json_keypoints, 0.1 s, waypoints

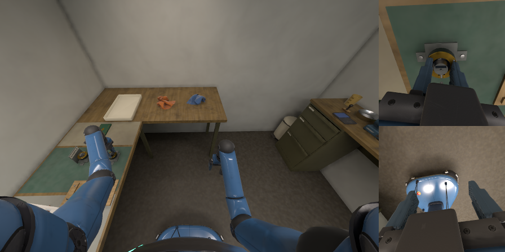R 462 -173 62, 0 0 -100, 0 -100 0, 94. L 556 536 56, 0 0 -100, -98 19 0, 34. Base. Camera 109 1 803, 69 1 -72, 1 -100 0
{"right": {"points": [461.6, -173.4, 182.0, 461.6, -116.4, 62.0, 461.6, -230.4, 62.0]}, "left": {"points": [556.4, 535.7, 175.9, 529.9, 541.1, 56.0, 582.5, 530.8, 55.9]}, "base": [0.0, 0.0, 0.000]}

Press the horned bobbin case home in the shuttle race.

{"right": {"points": [462.1, -173.2, 181.5, 462.1, -116.2, 61.5, 462.1, -230.2, 61.5]}, "left": {"points": [555.9, 536.1, 175.5, 530.5, 541.1, 55.3, 583.1, 531.1, 55.7]}, "base": [-0.1, 0.0, 0.000]}
